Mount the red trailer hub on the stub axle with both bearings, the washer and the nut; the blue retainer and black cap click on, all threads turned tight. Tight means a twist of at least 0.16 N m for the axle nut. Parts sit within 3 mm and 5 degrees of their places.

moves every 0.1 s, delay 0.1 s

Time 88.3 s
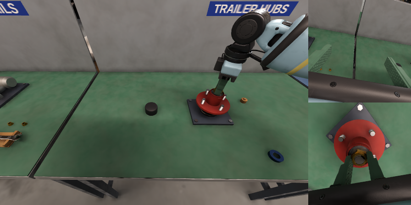C545 R563577341500600500444500417029e612535283 L391510287511538592599498489110e355558215

R501501499499559501500
R501501499499559501500e500497500
R500501499499559501500
R500501499499559501500
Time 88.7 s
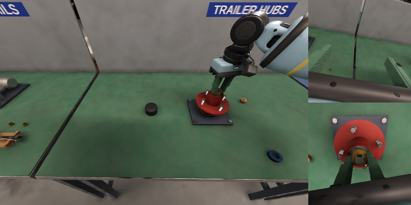C545 R563577342501600500401501489029e612535284 L391511287511539592599498489110e355558215

R500501499500559501500e502499498
R500501499500559501500
R500501499500559502500
R500501499500559502500e502499499
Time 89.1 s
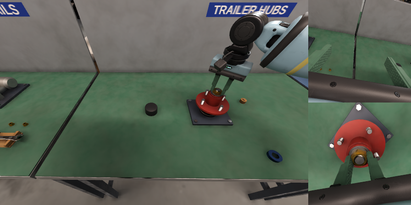C545 R563578342501600500428501570029e611534284 L391511287511538592599498489110e355559215

R500501499500559501500
R500501499500559501500
R499500499500546501500e501498499
R499500499500523501500
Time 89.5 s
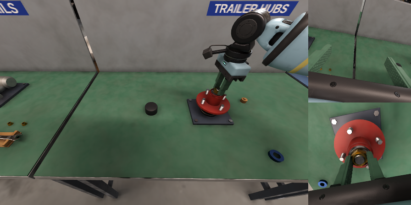C545 R563576341500600500507500600029e612533283 L391510287511538592599498489110e355557215

hold
hold
hold
R500500500500500500513
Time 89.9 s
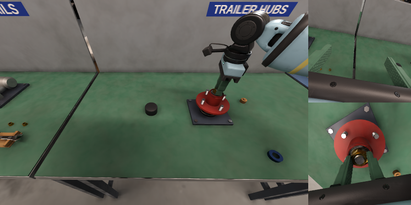C545 R563577341500600500527500596029e612533283 L391511287511539592599498489110e355558215

hold
hold
hold
R500500500500486500500
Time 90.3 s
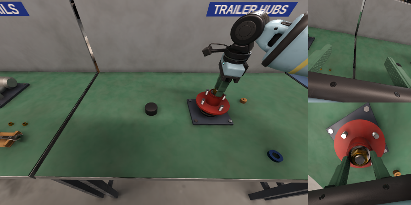C545 R563577341500600500528500596042e612533283 L391511287511538592599498489110e355558215

R500500500500463500500
R499500500500447500500e500501500
R500500500500442500500
R500500500500441500500
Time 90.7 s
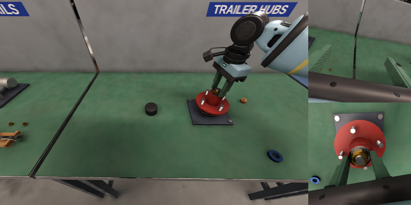C545 R563577341500600500482500598042e612534283 L391511287511538592599498489110e355558215

R500501500500441500500e500500500
R500500500500441500500
R500499500501441499500
R500501500501442499500
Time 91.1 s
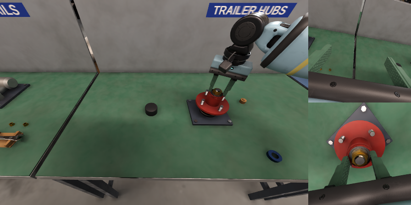C545 R563578342500600499408500539042e612535283 L391512287511538592599498489110e355559215

R500500500500442500500e501501499
R500500500500441500500
R500500500500441499500
R500500500500441499500e499500501
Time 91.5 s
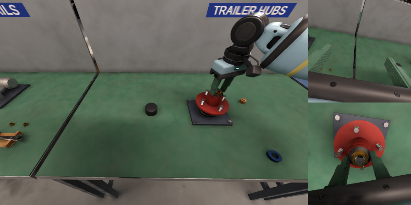C545 R563578342500600500411500455042e612536284 L391512287511538592599498489110e355559215

R500500500500441499500
R500500500500442500500
R500499500500441500500e500499500
R500500500500441499500
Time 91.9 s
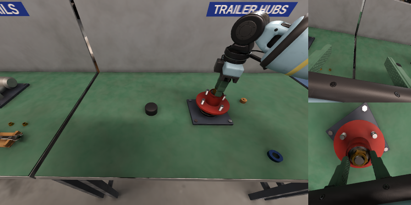C545 R563577341500600499476499403042e612536284 L391511287511538592599498489110e355558215

R500500500501441499500
R500501500500442500500
R500500500500442500500e501500499
R500500500500441500500
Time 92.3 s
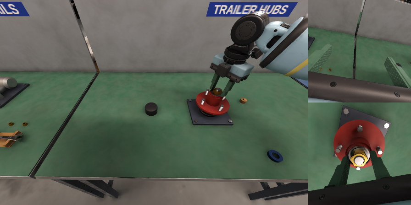C545 R563577341500600499559499419042e612537284 L391511287511538592599498489110e355558215

R500500500501441500500
R500501500501441500500e501501499
R500500500500441499500
R500499500500455499460
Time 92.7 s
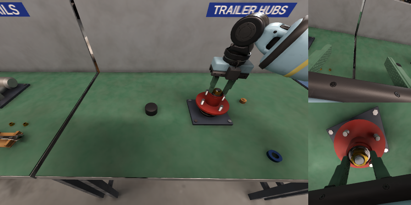C545 R563578342500600500600500494042e612538284 L391512287511538592599498489110e355559215

R500501500500478500460
R500500500500494500462
R500500500
R500500500500513500500
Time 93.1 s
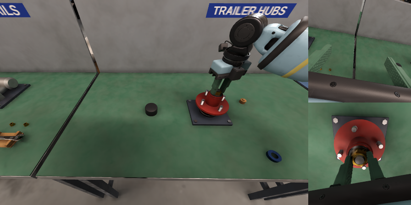C545 R563578342500600500597500525029e611538284 L391512287511539592599498489110e355559215

R500500500500537501500e501499500
R500500500500554501500
R500500500500560501500e501498499
R500500500500560501500
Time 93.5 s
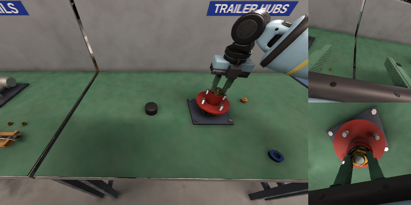C545 R563577341500600500595500468029e612536284 L391510287511538592599498489110e355558215

R500500500500560501500
R501500500500560501500e501497499
R501500500500560501500
R501500500500560501500
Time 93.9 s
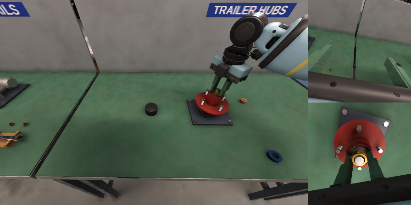C545 R563578342500600500535500406029e612537284 L391512287511538592599498489110e355559215

R501500500500560500500
R501500499500560500500e501497499
R501500499500560501500
R501500499500560501500
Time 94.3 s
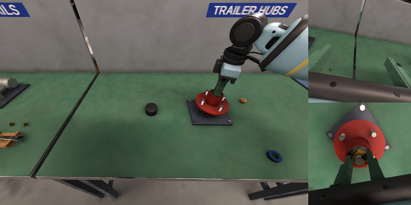C545 R563578342500600500450500414029e612536284 L391512287511539592599498489110e355559215

R501500499500560501500e501497499
R501500499499560501500
R500500499499560501500
R500500499500560501500
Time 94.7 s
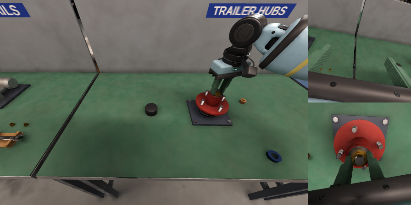C545 R563579342500600500403500474029e612536284 L391512287511538592599498489110e355559215

R500500499500560501500e502498498
R500500499500560501500
R500500499500560501500
R500500499500560502500e502498499
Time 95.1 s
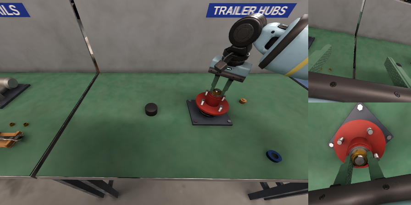C545 R563579342501600500426501567029e611535284 L391512287511539592599498489110e355559215

R500500499500560502500
R500500499500554501500
R500500499500543500500
R499500499500529500500e501496498
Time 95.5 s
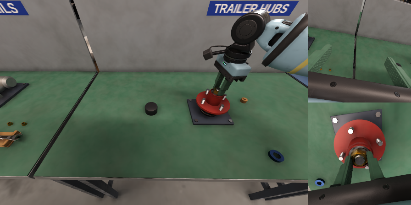C545 R563577341500600499491501600029e612533283 L391510287511538592599498489110e355557215

R499500499500514501500
hold
R501500499500502500500
hold
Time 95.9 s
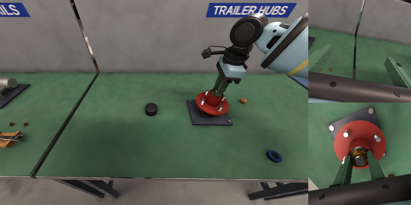C545 R563578342500600500515500599030e612534283 L391512287511539592599498489110e355559215

R501500499500502500515
hold
R500500500
hold
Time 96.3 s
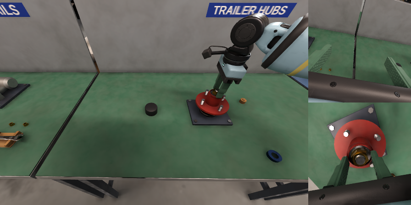C545 R563578342500600500517500599045e612534283 L391511287511538592599498489110e355559215

hold
hold
R500490500
R501481499500497500500
R505480493500486499500
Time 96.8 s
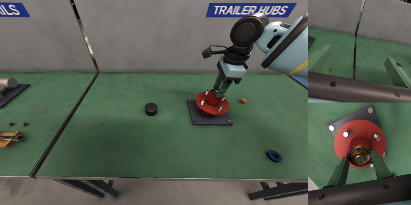C545 R563577342500600500517500599045e612533283 L391511287511538592599498489110e355559215

R510484488500474499500
R514489484500464500500
R516494481500457500503
R517497479500455499500e518501483
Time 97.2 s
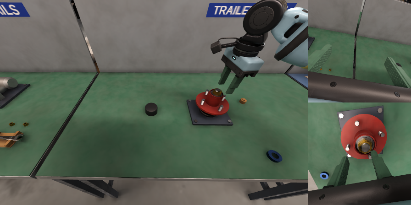C545 R567570337500600500482500598045e615532280 L391512287511538592599498489110e355559215

R517498480500454499500e518501483
R516501481499454499500e517503483
R516504481499455499500e516506484
R516507482500455500500e516507483
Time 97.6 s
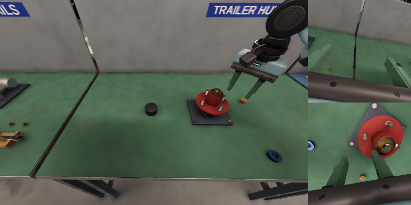C545 R574569329500600500424500565048e623532273 L391511287511538592599498489110e355559215

R515510483500454500500e516507482
R514512483499454499500
R514515484499455499503
R514516484500455499500
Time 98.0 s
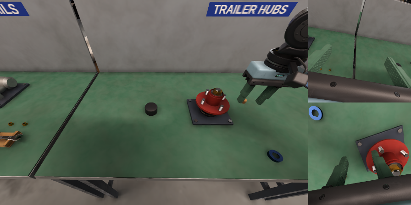C545 R580572321500600500400500504048e630535265 L391511287511538592599498489110e355558215

R514516484500454500500
R514516483500454500500e512507480
R514516484500455499500e511504480
R514516484500454499500e510504480
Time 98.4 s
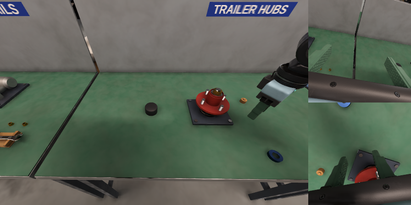C545 R586579314500600500420500440051e636539257 L391511287511538592599498489110e355558215

R514516483499454499500
R514516483499454500500
R514516484500455500503
R514516484500454499500
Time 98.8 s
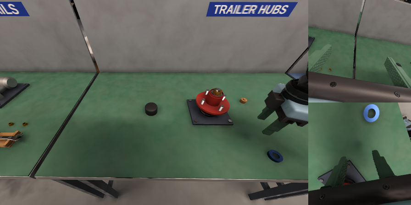C545 R592586307500600500475500403051e640542248 L391511287511538592599498489110e355558215

R513516484500454499500
R514516484500454499500
R514516484500455500500
R514515483500454500500
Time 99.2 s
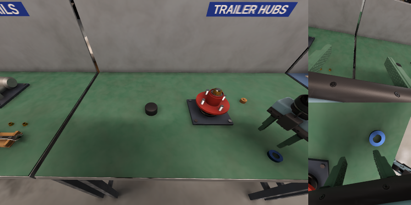C545 R598593300501600500542500409054e644544238 L391511287511538592599498489110e355558215

R513515484500455499500
R512515486500459499500
R510513489499465500500
R506508493500479500500
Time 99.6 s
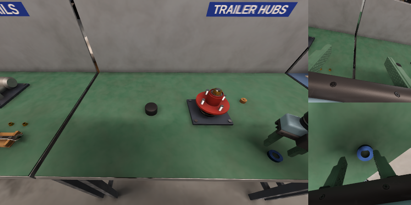C545 R604600293500600500588500453054e646544228 L391511287511538592599498489110e355558215

hold
hold
hold
R499508499
